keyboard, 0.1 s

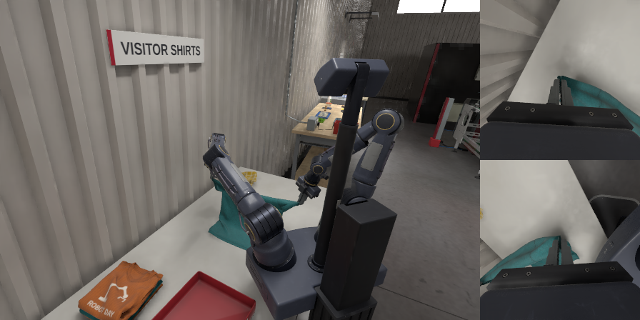R 323 661 1076, -17 96 21, 52 27 -81, 5. L -129 660 1308, -13 99 2, 99 13 6, 2. Base. Camera 889, 2 39 92, 100 -4 0

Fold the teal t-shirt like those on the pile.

R> d3 f7 w7 z2 L> d4 f6 w7 i1 x2
